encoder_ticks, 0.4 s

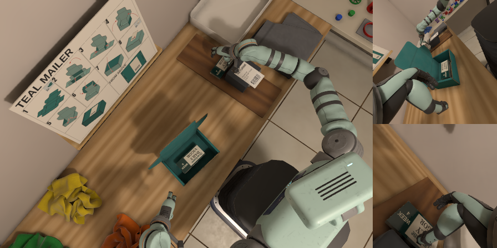R joints 55 55 -36 79 75 -71 39, 648 -311 63, 0 0 -100, 99 15 0, 70, tips 12 -2 104, 18 80 105, 3 81 105. L joints 43 123 -41 134 148 -42 -35, 360 299 192, 0 2 -100, -51 86 1, 39, tips 13 -13 105, 17 -65 106, 4 -65 105. Torso joints 197. Base. Camera 379 201 1197, 15 -16 -98, -72 -69 0
2674,2676,1642,2951,2900,1246,2495,70,12,-2,104,18,80,105,3,81,105,2539,3447,1577,3568,3727,1571,1649,39,13,-13,105,17,-65,106,4,-65,105,197,0,0,2048

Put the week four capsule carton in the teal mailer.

2658,2659,1636,2935,2871,1278,2483,70,12,-2,104,18,80,105,3,81,105,2538,3446,1578,3567,3726,1570,1649,39,13,-13,105,17,-65,106,4,-65,106,197,0,0,2048
